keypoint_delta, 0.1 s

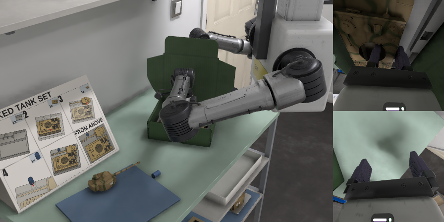R 96 725 1655, -33 94 -2, -5 0 100, 94. L 75 774 1321, 2 100 4, 27 -4 96, 37. Base. Camera 832, 0 49 87, 100 -1 0

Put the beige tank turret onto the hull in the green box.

R499500500501500500501499500 L498463499503500504499500495 B500500500
